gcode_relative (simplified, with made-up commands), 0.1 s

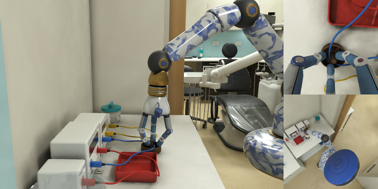R 535 223 939, 6 4 -100, 96 -28 4, 25, tips 0 -20 147, 17 11 147, -18 10 147. Base. Camera 384 1070 1269, 21 -96 -20, -98 -22 0

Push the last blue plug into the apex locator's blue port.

G91 G1 X0.0 Y0.0 Z2.9 A0.0 B0.0 C0.0 S26.6
M100 (thumb) 0.0 -1.0 -0.3
M100 (middle) -1.3 1.0 0.2
